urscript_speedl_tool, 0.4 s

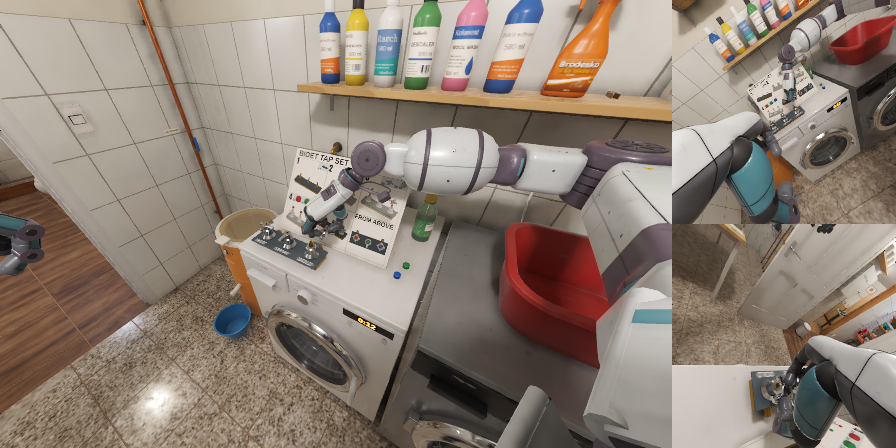R -37 416 511, -7 97 21, -94 0 -33, 8, tips 24 37 133, 27 75 135, 9 56 79. L -405 210 155, 0 100 -1, -54 -1 -84, 28, tips 24 -24 133, 25 -92 135, 9 -54 93. Base. Head -37 37. Camera 528, 0 60 80, 100 0 0

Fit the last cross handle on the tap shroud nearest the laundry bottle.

speedl(in_tool([-0.047, 0.077, 0.024, 0.04, 0.01, 0.16]), a=5) # right
rq_move(255) # right
set_thumb([0.004, 0.002, -0.002]) # right
set_index([0.000, 0.000, 0.000]) # right
set_middle([0.000, 0.000, 0.000]) # right
speedl(in_tool([0.000, 0.000, 0.000, 0.00, 0.00, 0.00]), a=5) # left
rq_move(194) # left
set_thumb([0.000, 0.000, 0.000]) # left
set_index([0.000, 0.000, 0.000]) # left
set_middle([0.000, 0.000, 0.000]) # left
set_base([0.000, 0.000, 0.000])
set_head([0.00, 0.00])
